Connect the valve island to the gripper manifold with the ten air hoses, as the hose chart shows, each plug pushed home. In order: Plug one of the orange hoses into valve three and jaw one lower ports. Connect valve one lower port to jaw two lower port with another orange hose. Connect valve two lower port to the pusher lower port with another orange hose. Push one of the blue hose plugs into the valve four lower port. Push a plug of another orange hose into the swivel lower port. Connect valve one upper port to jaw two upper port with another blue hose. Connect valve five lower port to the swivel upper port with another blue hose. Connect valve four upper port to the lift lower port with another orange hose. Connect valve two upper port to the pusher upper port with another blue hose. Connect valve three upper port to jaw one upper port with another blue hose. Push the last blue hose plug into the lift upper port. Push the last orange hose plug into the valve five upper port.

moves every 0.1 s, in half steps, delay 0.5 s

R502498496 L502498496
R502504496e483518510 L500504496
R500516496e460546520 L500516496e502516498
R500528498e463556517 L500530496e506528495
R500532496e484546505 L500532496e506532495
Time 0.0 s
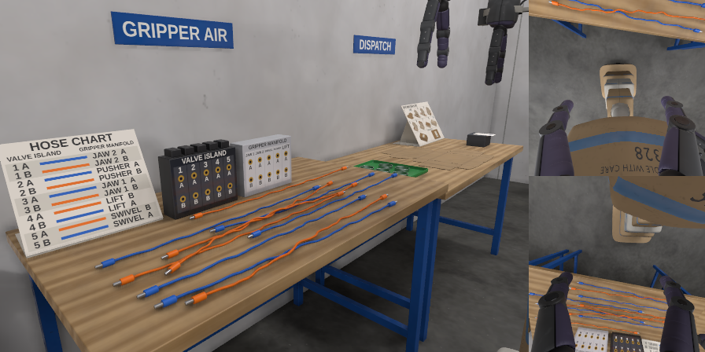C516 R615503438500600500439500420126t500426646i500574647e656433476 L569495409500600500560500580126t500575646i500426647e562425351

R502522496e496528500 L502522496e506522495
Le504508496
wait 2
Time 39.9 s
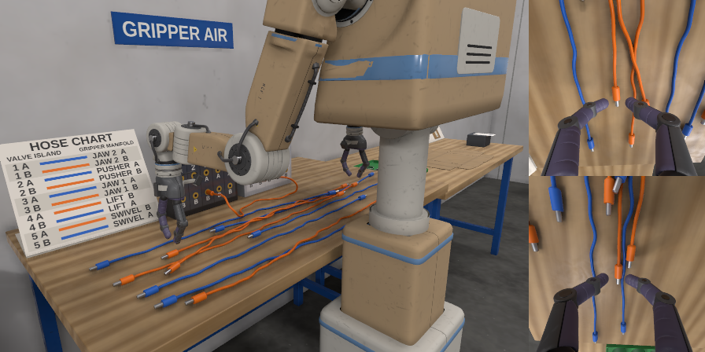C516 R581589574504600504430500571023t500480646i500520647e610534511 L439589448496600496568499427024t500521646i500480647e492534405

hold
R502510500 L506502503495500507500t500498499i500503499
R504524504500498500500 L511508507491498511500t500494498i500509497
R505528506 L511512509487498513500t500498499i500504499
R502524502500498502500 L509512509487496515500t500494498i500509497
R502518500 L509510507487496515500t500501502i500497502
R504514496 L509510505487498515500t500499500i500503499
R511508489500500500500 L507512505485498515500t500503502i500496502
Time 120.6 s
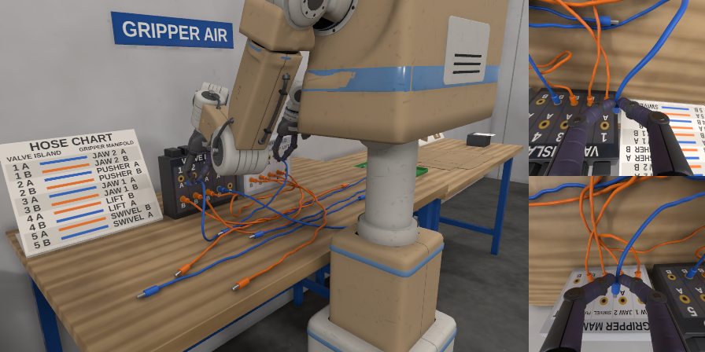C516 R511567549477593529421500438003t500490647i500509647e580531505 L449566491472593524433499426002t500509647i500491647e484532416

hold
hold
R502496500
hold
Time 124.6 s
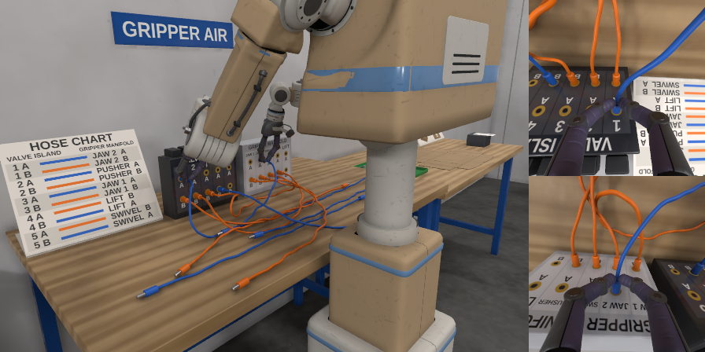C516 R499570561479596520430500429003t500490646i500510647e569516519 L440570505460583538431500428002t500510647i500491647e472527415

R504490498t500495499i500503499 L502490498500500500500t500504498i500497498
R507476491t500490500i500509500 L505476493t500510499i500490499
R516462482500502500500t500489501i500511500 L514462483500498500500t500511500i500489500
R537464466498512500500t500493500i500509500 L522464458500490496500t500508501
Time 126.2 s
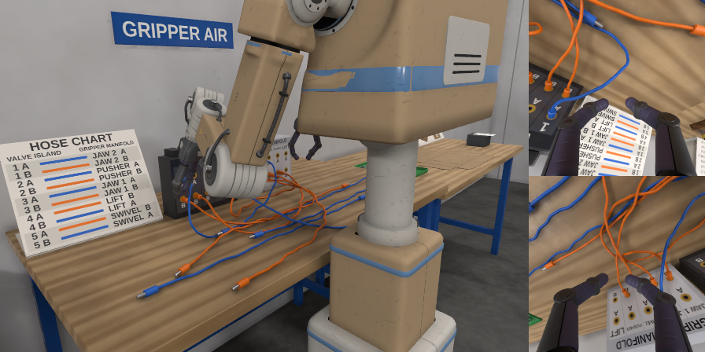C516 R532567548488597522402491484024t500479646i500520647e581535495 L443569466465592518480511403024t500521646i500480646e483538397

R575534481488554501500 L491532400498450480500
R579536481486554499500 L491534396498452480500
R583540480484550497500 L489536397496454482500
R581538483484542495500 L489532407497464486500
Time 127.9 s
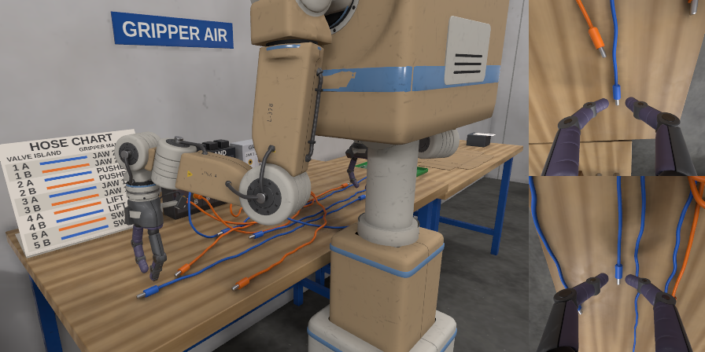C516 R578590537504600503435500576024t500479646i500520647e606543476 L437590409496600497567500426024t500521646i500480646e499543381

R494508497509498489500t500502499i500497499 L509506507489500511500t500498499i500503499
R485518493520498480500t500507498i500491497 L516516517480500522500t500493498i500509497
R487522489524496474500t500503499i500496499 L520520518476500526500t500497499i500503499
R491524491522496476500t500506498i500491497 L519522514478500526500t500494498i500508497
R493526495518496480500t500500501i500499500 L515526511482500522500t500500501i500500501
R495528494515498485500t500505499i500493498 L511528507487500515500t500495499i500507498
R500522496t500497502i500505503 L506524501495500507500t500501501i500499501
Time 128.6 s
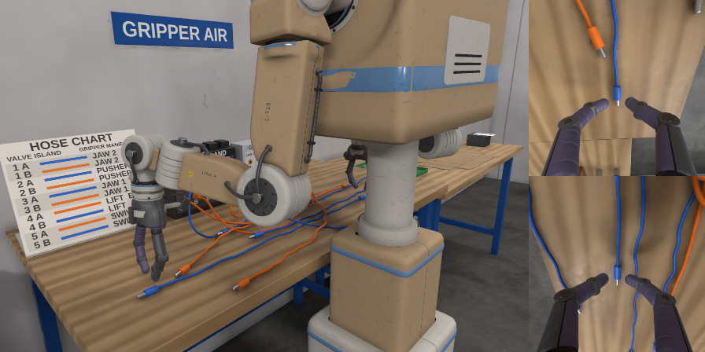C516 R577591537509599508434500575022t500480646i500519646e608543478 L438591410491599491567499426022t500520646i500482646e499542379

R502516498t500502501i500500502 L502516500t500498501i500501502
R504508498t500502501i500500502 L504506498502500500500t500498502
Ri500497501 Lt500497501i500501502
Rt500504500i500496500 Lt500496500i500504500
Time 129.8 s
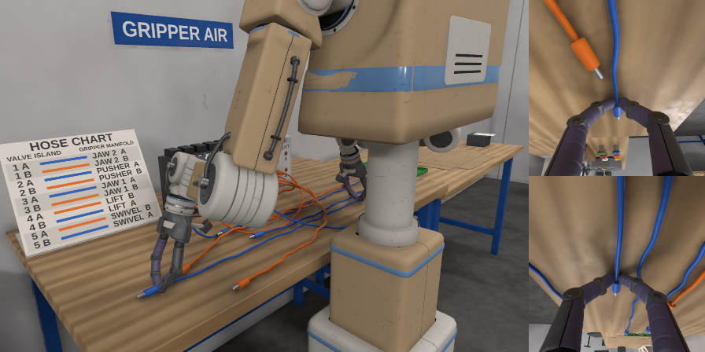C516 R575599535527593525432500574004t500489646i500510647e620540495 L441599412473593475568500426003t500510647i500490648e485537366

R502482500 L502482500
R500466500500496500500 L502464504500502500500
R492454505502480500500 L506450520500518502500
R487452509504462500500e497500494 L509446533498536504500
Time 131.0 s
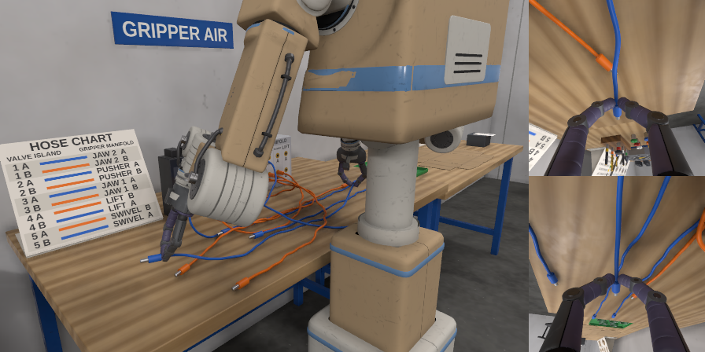C516 R570587539516592536409499542003t500489646i500509647e621541493 L443586422462592486535500406002t500509647i500491648e482536365

R466468523502466500500 L513470559502534502500
R462464524502482500500 L511472557502516500500
R475476516 L507484535
L505492512500500500500
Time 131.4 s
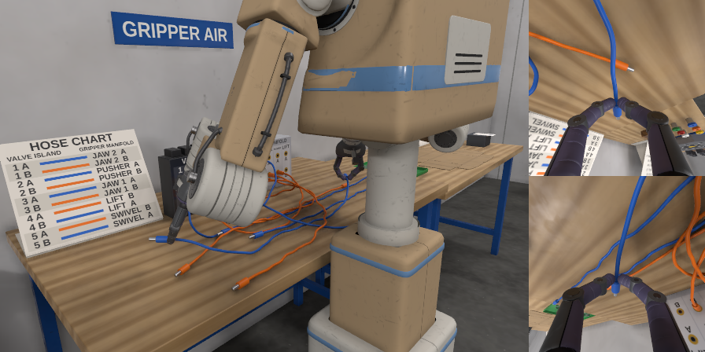C516 R565582542500591542400499501003t500489646i500509647e624540493 L445581433457590503493500400002t500509647i500491648e482535364

L504496498
hold
R502496498
hold
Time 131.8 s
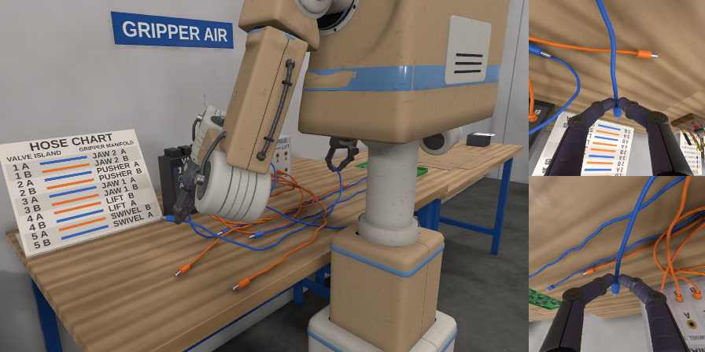C516 R558576547491590543402500479003t500489646i500509647e616542490 L447576446458590513472500404002t500509647i500491648e483538372

hold
L500500500
hold
L502498498
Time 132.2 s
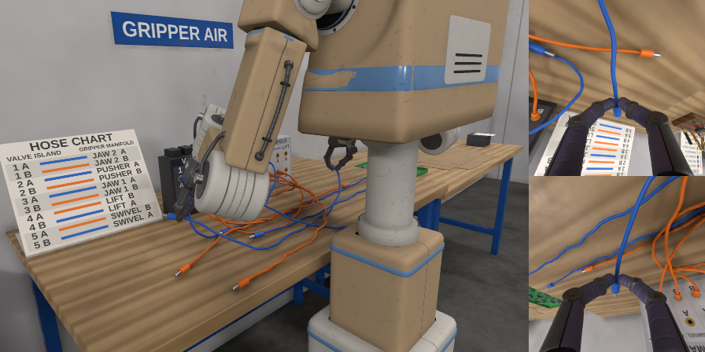C516 R557576547491590543402500479003t500489646i500509647e615542491 L447576446458590513472500404002t500509647i500491648e483538373

hold
hold
B500496500
B500485500
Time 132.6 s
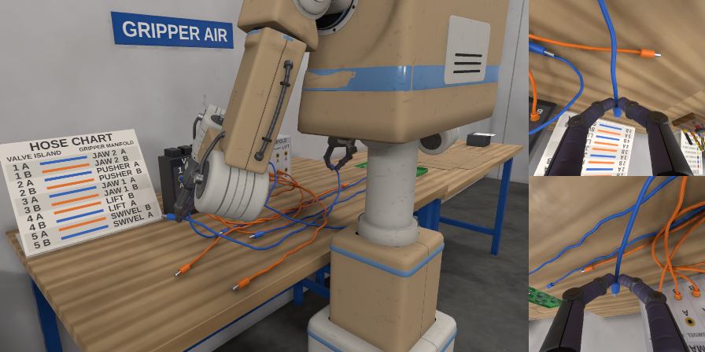C516 R557576547491590543402500480003t500489646i500509647e615542491 L447576446458590512472500404002t500509647i500491648e483538373

B500470500
B500457500
B500450500
B500447500
B500449500
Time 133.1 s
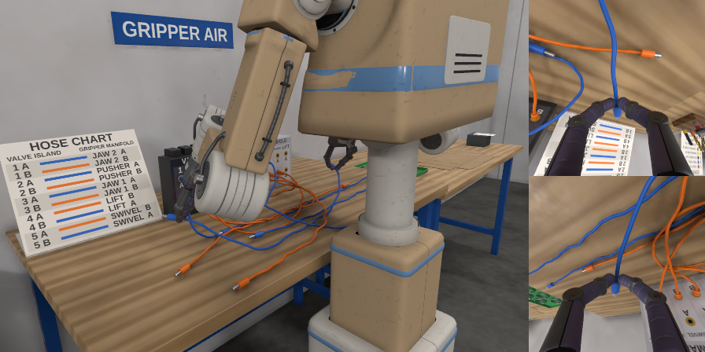C516 R558576548491590543402500480003t500489646i500509647e615542491 L447576446458590513472500404002t500509647i500491648e483538374

B500458499
B500471499
B500485500
hold
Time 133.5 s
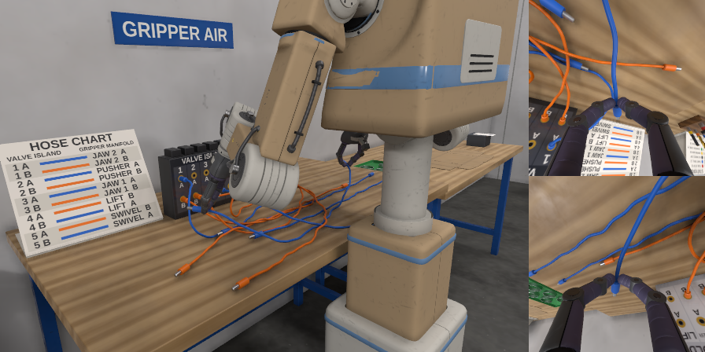C516 R572576561491590543402500480003t500489646i500509647e628542502 L462576460458590512472500404002t500509647i500491648e495538385

hold
hold
hold
R486494495 L508492519
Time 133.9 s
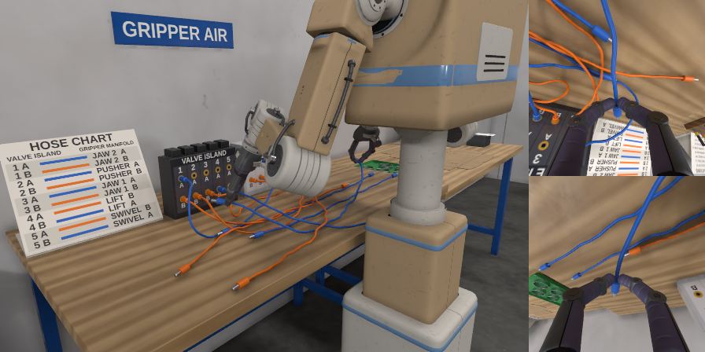C516 R584576572491590543402500480003t500489646i500509647e641542514 L474576471457590512472500404002t500509647i500491648e508538397

R461488490500498500500 L512488539500502500500
R438482486498492500500 L513482559500508498500
R424480481496486502500 L517480577502514496500
R409476474494478503500 L521476593503522494500
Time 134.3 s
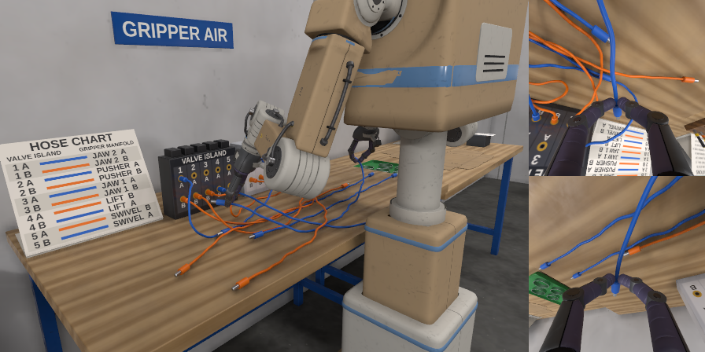C516 R584576571491590543402500480003t500489646i500509647e641542515 L473576470458590513472500404002t500509647i500491648e509538397

R399472473494472503500 L523472602503526494500
R389472472492468505500 L526468610503532492500
R387474472492464505500 L527470614503536492500
R387474470492464505500 L523480614503536492500
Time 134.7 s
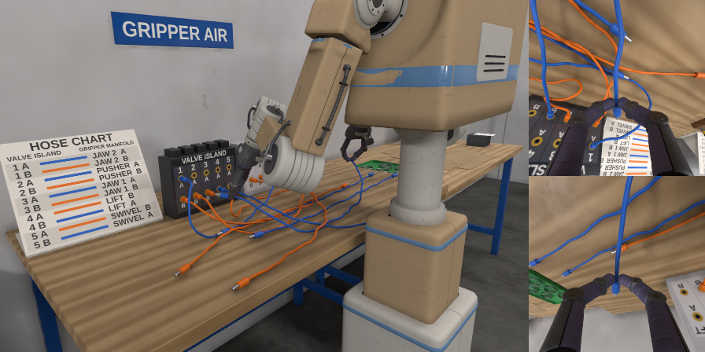C516 R574573569489590542403500476003t500489646i500509647e636541517 L476574480459590514468500405002t500509647i500491648e508538405

R389478472492466505500 L516496611503534494500
R394486480492470505500 L502528590503528494500
R396492487494476505500 L488558571503524494500
R416504504496484502500 L482568544504516496500
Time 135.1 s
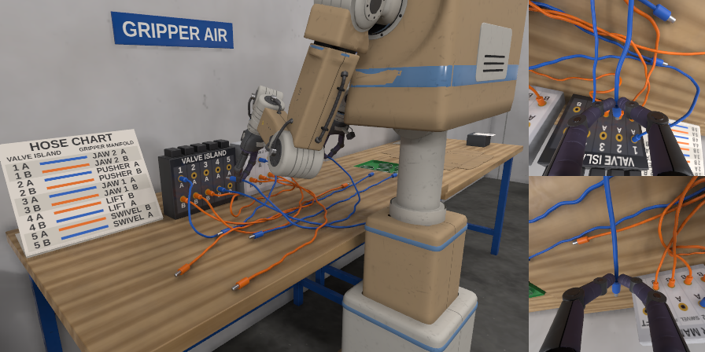C516 R551569564480592534410496456003t500490646i500509647e619539519 L480568503468592523450504414002t500509647i500491648e511538424

R437514518496490502500 L480562524504510498500
R464518521 L485546511
R482514520 L490532505
R493508513 L494516501502500502500
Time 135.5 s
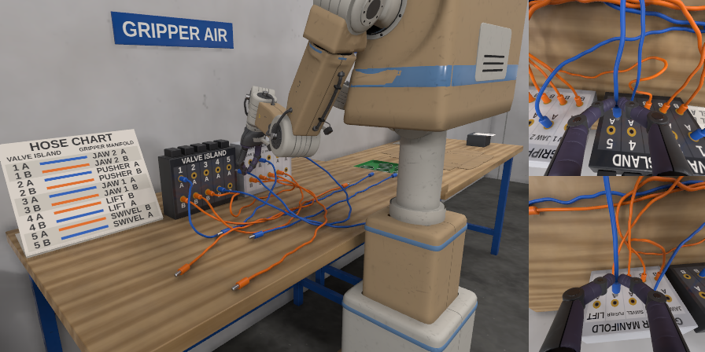C516 R526565559471593523423491437003t500490646i500509647e602531523 L483572525479593530432508428002t500509647i500491648e513531443

L498504498
R504498502
hold
hold
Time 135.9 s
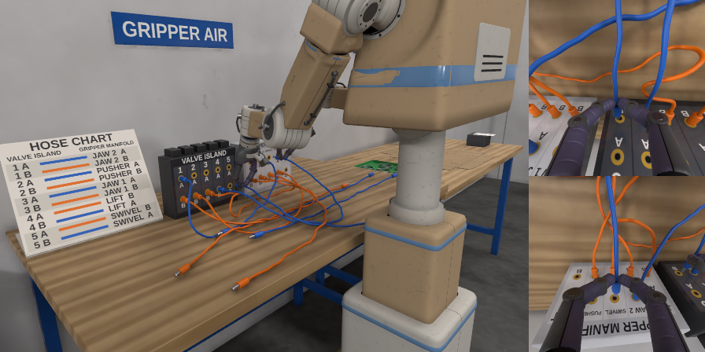C516 R514569562469593519427490432003t500490646i500509647e594522532 L479584531483593532427510432002t500509647i500491648e509527447

hold
L502498498
hold
hold
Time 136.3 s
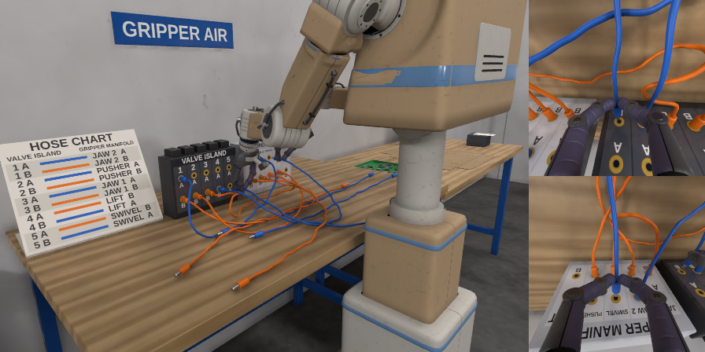C516 R513570563469593519427489432003t500490646i500509647e594521534 L479586532483593533427510433002t500509647i500491648e508527447

hold
hold
hold
L502494498
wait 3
R494498503 L498496500
R489500509 L492494505
R489498511 L489494509
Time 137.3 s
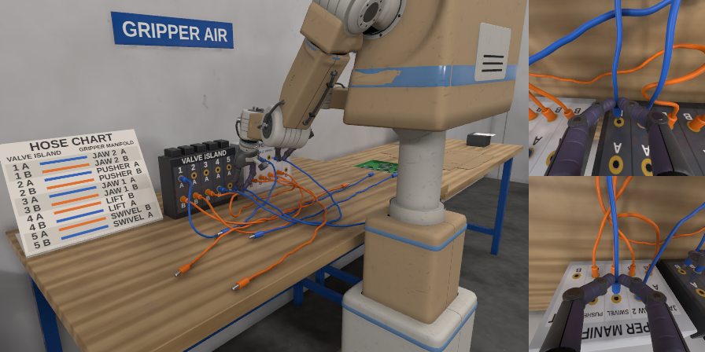C516 R513570563469593519427489432003t500490646i500509647e594521534 L479586532483593533427510433002t500509647i500491648e508527447

R491496509 L489496509
R493496507 L493496507502500502500
R494494505 L494496505502502502500
R498494502500500500500
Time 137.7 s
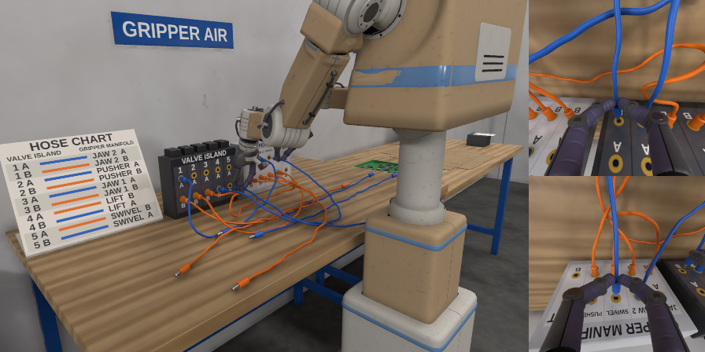C516 R512570564469593519427489432003t500490646i500509647e594520534 L478585532483593533427510432002t500509647i500491648e508527448

hold
R500496500
hold
L500496500
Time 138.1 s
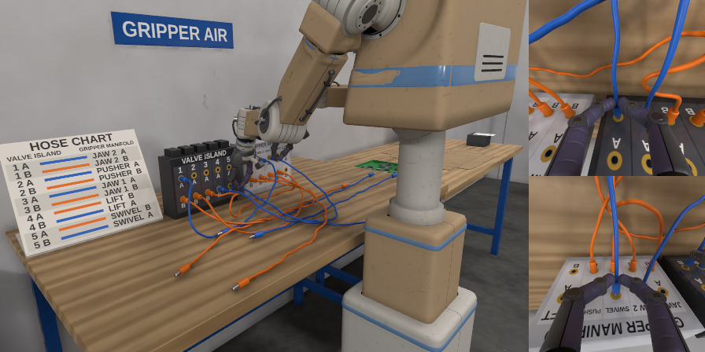C516 R510570566469593519427489432003t500490646i500509647e591517536 L476585534482593533427510433001t500509647i500491648e507525450

R496496502500502500500 L496498502502500502500
R495494507498502498500 L494498505
R493494509 L491498507
R489496511 L489498511
R491498511 L489496511
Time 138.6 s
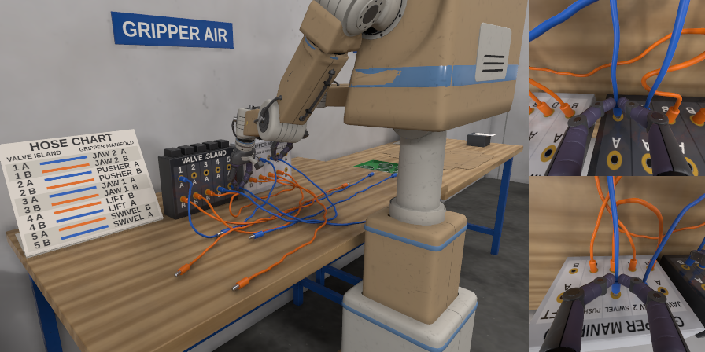C516 R510570566469593519427489432003t500490646i500509647e591516536 L475585534483593534426510433001t500509647i500491648e507524450

R491494511 L491494511
R489492513 L489492513502500502500
R487492513 L487492513
R487494515 L487494513
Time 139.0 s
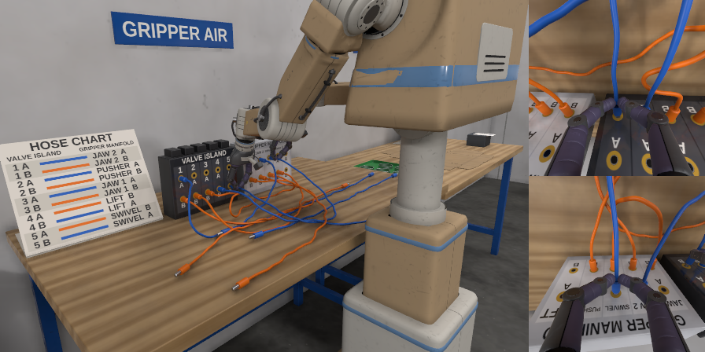C516 R509570567470594518426489433003t500490646i500509647e589514537 L475586535482592534426510433001t500509647i500491647e506523451

R489498513 L487496513
R493498507 L491496511
R496496502 L498496502
R500496500 L502496500
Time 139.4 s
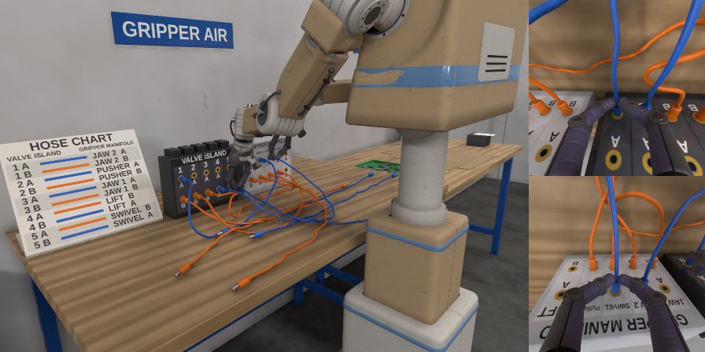C516 R508570568471594518427490433003t500490646i500509647e587511538 L474586536482592534426510434001t500509647i500491647e505521453

R504496498 L504496498
R506496495 L505496493
R507496493 L507494491
R507496493 L507494491
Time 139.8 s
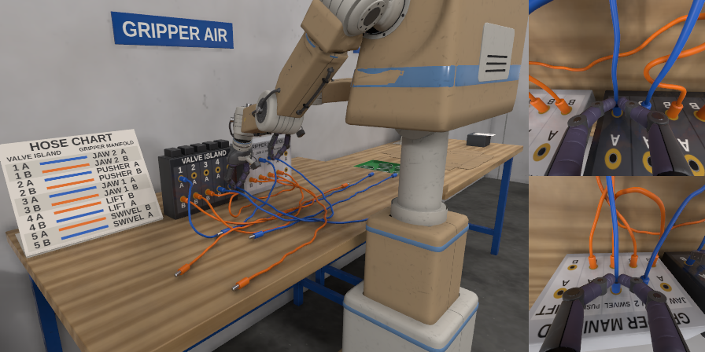C516 R507570569471594518427490433003t500489646i500509647e586510538 L473586537482592534426510434002t500509647i500491647e505520454

L507496493t500490496i500513495
Li500514494
Lt500489495i500515493
Rt500506498 Lt500488495i500516493
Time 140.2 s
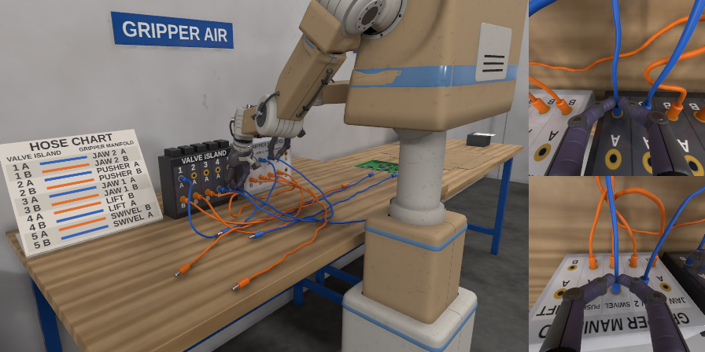C516 R507570569470594518426489433003t500490646i500509647e588512538 L473586536482592534426510433001t500509647i500491648e505522452

R504494496t500503498i500495497 L504494496t500493496i500510495
R502492498t500496500i500504499 L504492498t500503498i500499497
R505480493t500491500i500510500 L507476493500500500500t500510499i500490499
R511468487t500490500i500511500 L511456487500498500500t500511499i500489499
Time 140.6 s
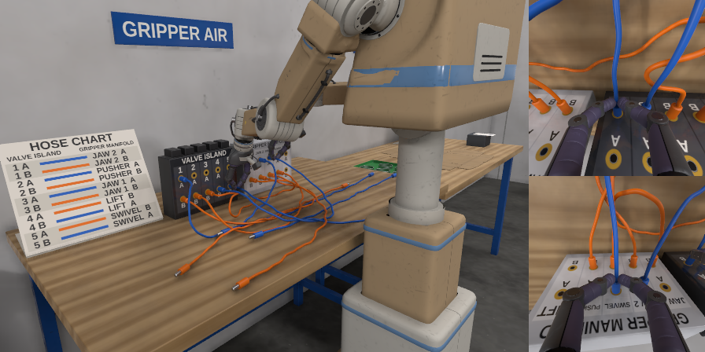C516 R508570568470594518426489433002t500490646i500509647e589514537 L474586536481592535426510433001t500509647i500491648e506523451

R526466476500508500500t500493500 L516434480500490498500
R541470470498516498500 L520420472500480496500t500504500
R560480478494528499500 L515418444497468492500
R574490491492540497500 L502430415497458490500
R576498501489546495500 L488456395495450488500
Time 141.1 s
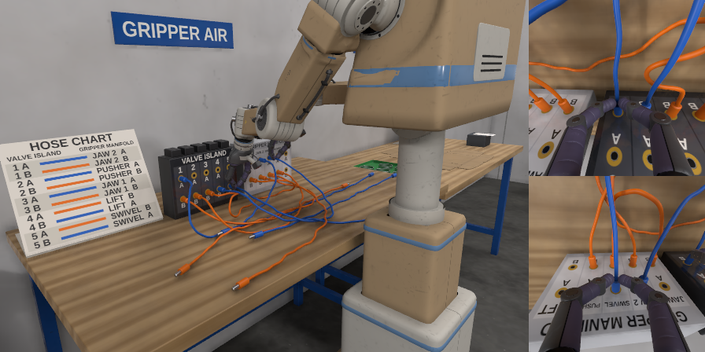C516 R508568568470594518426489433008t500486646i500511646e589514537 L474584536481592535426510433005t500512646i500490646e506524450

R569500506489546495500 L475484386495448486500
R565504510489546495500 L469502384495444486500
R561506510489546495500 L470510392495444486500
R559510509489546495500 L472518396495442488500
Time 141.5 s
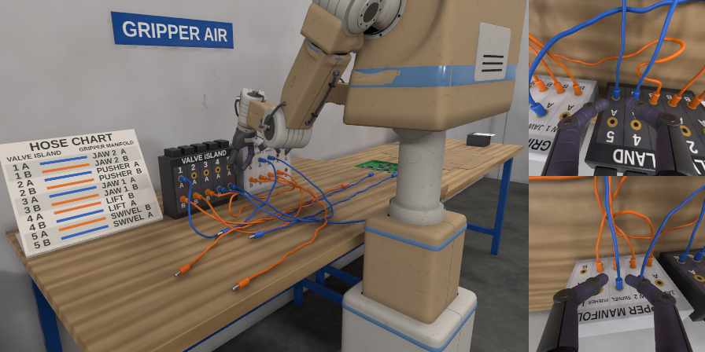C516 R516563564472594520419488442024t500479646i500520646e592521531 L477569529479592532436512424024t500521646i500480646e510528447

R555514509491546495500 L473524400497442488500
R553518509491546495500 L473530404499444490500
R551524509492546497500 L473534404499444490500
R549528510492544497500 L473534404497446490500
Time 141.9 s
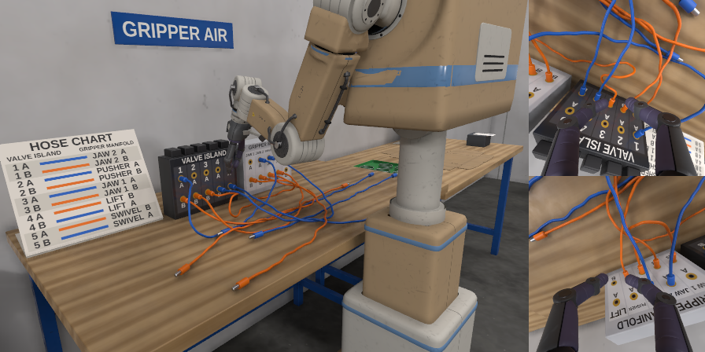C516 R531563565481596520405487473024t500479646i500520646e598528525 L472564505478595523470515406024t500521646i500480646e514535437

R549532510490544497500 L471534400497446488500
R549536510490546497500 L470536394497444486500
R549540510491546495500 L470538390495444486500
R553546509491544495500 L468540388493448487500
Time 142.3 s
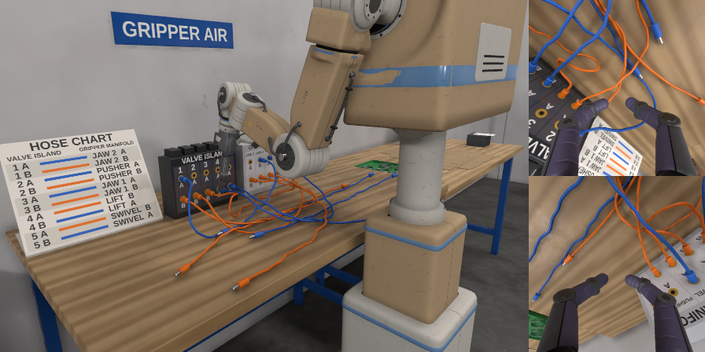C516 R543567567491598518401489508024t500479646i500520646e602531524 L466569484479597512512515402024t500521646i500480646e515539425

R557546509492542497500 L468538392495454486500
R555546509492536499500 L471534400495462488500
R549540510494526499500 L478528416495474494500
R539532506498514498500 L484520435498486498500
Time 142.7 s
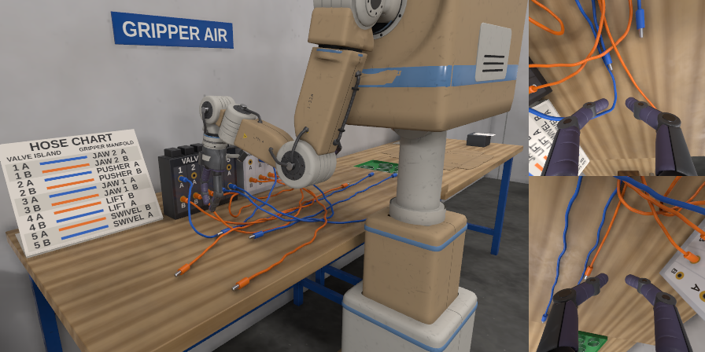C516 R553574569498599513409493540024t500479646i500520646e607533525 L460577462485599504551511415024t500521646i500480646e516540417

R529520505500506500500 L490514455498494500500
R516510503 L494506476
hold
R504498500
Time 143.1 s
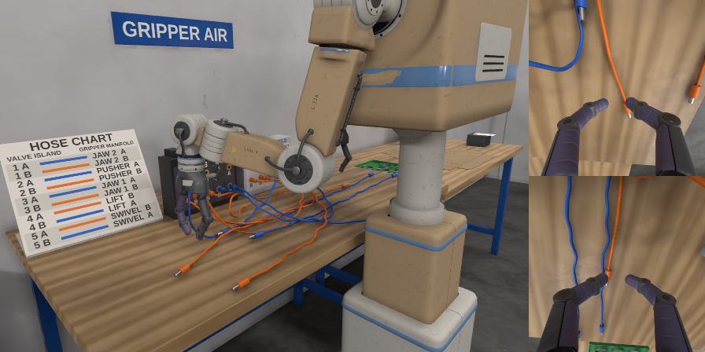C516 R564584571503600506425499566024t500479646i500520646e613536525 L453586440496600497578502437024t500521646i500480646e515541412

hold
hold
R502498498
hold
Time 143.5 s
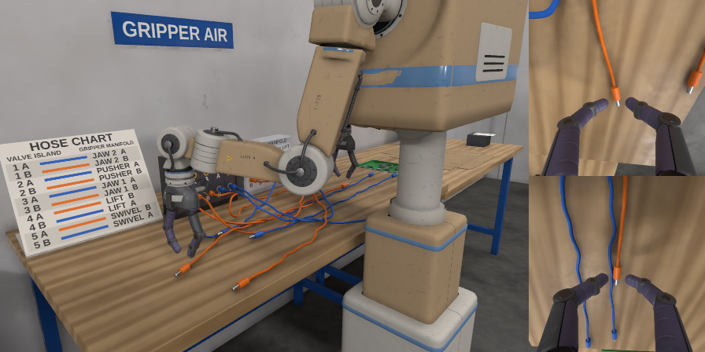C516 R570589572504600504430500571024t500479646i500520646e617537524 L450590429497600496582500443024t500521646i500480646e515541409

hold
hold
hold
hold
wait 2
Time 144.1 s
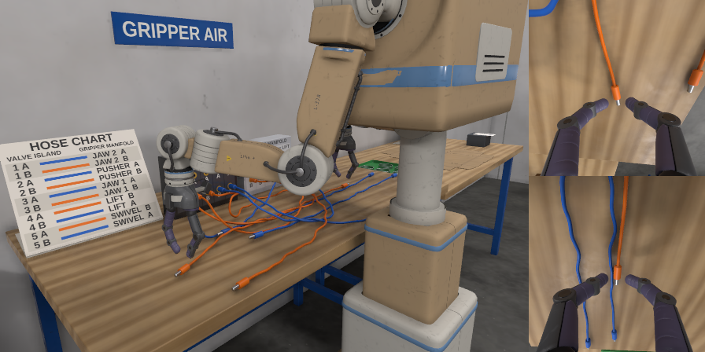C516 R570590572504600504430500571024t500479646i500520646e617537524 L450590429497600495582500442024t500521646i500480646e515541409

R503510506500502500500 L505502506494496503500t500499500i500501500
R505522510500504500500 L507508513489494507500t500495499i500507498
R505528510498504502500 L509510513485492509500t500499500i500502500
R505526506500504502500 L509510511485492511500t500494498i500509497
R504520502 L507510511483490512500t500499500i500501500
R502514502 L507510509483490510500t500494499i500508498
R495508509 L505510508485492509500t500500501i500500501
R487502515 L505512508485492509500t500502501i500496502
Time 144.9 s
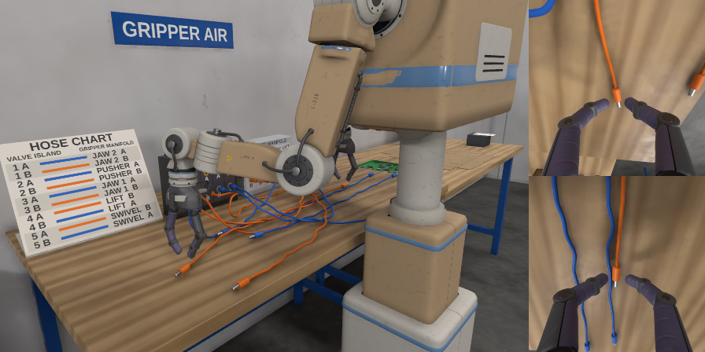C516 R571593573505600504431501572024t500479646i500520646e617537525 L450591431494599489583499445019t500518645i500483645e514540407

R484500518 L505514508487492509500
R483498514504500498500t500501500 L504514504491494507500
R481496494520500478500t500504499i500495499 L504512502
R484496473538498456500t500506498i500492497e476472542 L502510500
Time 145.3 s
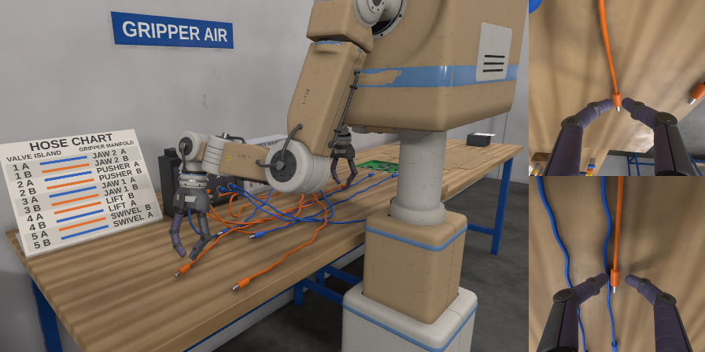C516 R571598574504600504432500573024t500479646i500520646e618537526 L451594433488596476587499451010t500514645i500488644e510539402

R492502475537500461500t500506498i500490497e469470535 L502508500
R499510488t500499501i500501501 L502506500t500498500i500502500
R500508496504500498500t500501502i500500503 L502502500t500496500i500505500
R502502498t500501502i500500503 Lt500496500
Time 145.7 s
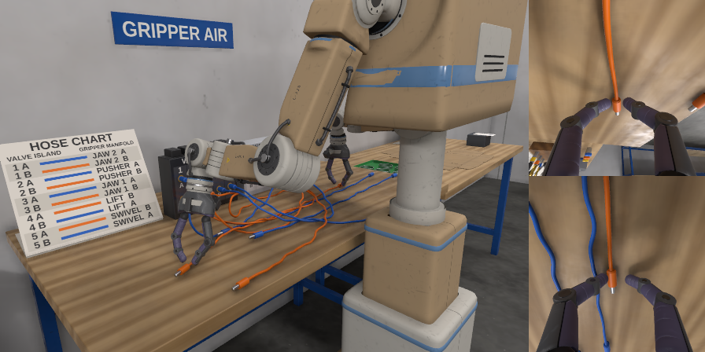C516 R567598578507600506432500573024t500480646i500520646e615534530 L452597434483593466589500455017t500517646i500483646e505537401

Rt500504501i500497501 Lt500496500i500505500
Rt500505500i500494500 Lt500496500i500505500
Rt500506500i500494500 Lt500496500i500505500
Rt500506500i500494500 Lt500496500i500505500
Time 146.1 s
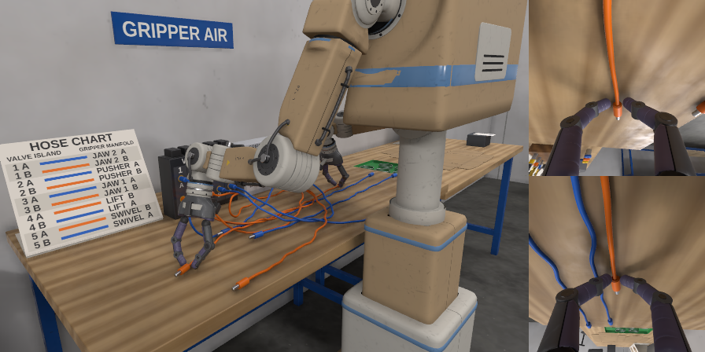C516 R565599574528593525432500574013t500484645i500514645e611530536 L451600434484593467589500455016t500516646i500484646e505537402

Rt500504498i500494497 Lt500496500i500505500
Rt500508496i500489495 Lt500495500i500506500
Ri500489495 Lt500494499i500507499
Lt500497499i500503499
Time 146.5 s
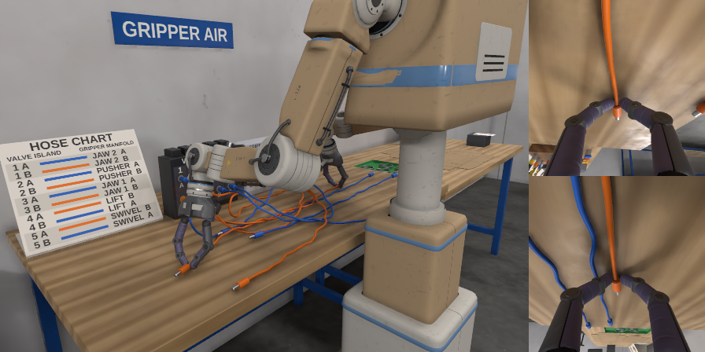C516 R565599574528593526432500573008t500487646i500512647e611530536 L452600434483593467589500455005t500511646i500489647e506537402

Rt500508498 Lt500492496i500512495
Lt500491496
hold
Rt500507497 Li500512495
